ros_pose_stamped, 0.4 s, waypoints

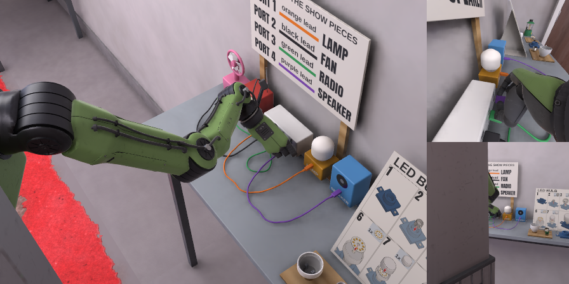R 355 -648 27, 24 -43 -87, -91 -40 -5, 4, tips 12 35 105, 19 62 109, 7 46 63, -10 43 56. Base. Camera -597 -464 1127, 67 1 -74, -7 -99 -8
pose: {position: {x: 0.3548, y: -0.6482, z: 0.0274}, orientation: {x: 0.807, y: -0.534, z: 0.223, w: 0.116}}
gripper: {position: 0.0037}
thumb: {thumb_x: 0.0123, thumb_y: 0.0351, thumb_z: 0.1047}
index: {index_x: 0.0186, index_y: 0.0619, index_z: 0.1095}
middle: {middle_x: 0.0066, middle_y: 0.0456, middle_z: 0.0628}
ring: {ring_x: -0.0099, ring_y: 0.0433, ring_z: 0.0559}
base: {forward: 0.0000, left: 0.0000, turn_left: 0.000}

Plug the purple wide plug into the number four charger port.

pose: {position: {x: 0.3584, y: -0.6504, z: 0.0268}, orientation: {x: 0.810, y: -0.531, z: 0.224, w: 0.115}}
gripper: {position: 0.0000}
thumb: {thumb_x: 0.0143, thumb_y: 0.0401, thumb_z: 0.1017}
index: {index_x: 0.0195, index_y: 0.0549, index_z: 0.1060}
middle: {middle_x: 0.0066, middle_y: 0.0456, middle_z: 0.0629}
ring: {ring_x: -0.0099, ring_y: 0.0433, ring_z: 0.0560}
